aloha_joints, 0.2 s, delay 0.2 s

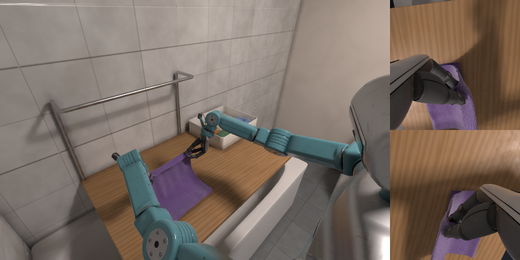R joints 78 11 -42 43 59 -83 142, 703 -116 180, 48 74 -48, -26 -40 -88, 0, tips 13 37 126, 21 49 125, 4 50 126. L joints 81 9 -47 39 62 -80 143, 708 106 181, 49 -73 -48, 27 -40 88, 0, tips 14 -42 126, 22 -54 126, 4 -51 127. Torso joints 307. Base. Camera 159 397 762, 60 -62 -51, -72 -69 -1
[1.407, 0.163, -0.815, 0.674, 1.090, -1.402, 2.489, 0.00, 0.014, -0.042, 0.126, 0.022, -0.054, 0.126, 0.004, -0.051, 0.127, 1.361, 0.190, -0.732, 0.749, 1.030, -1.447, 2.487, 0.00, 0.013, 0.037, 0.126, 0.021, 0.049, 0.125, 0.004, 0.050, 0.126, 0.307, 0.000, 0.000, 0.000]

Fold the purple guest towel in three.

[1.472, 0.067, -0.812, 0.415, 1.082, -1.319, 2.392, 0.00, 0.016, -0.059, 0.120, 0.021, -0.044, 0.122, 0.005, -0.044, 0.124, 1.421, 0.110, -0.737, 0.528, 1.012, -1.369, 2.409, 0.00, 0.017, 0.056, 0.119, 0.020, 0.040, 0.121, 0.005, 0.045, 0.123, 0.307, 0.000, 0.000, 0.000]
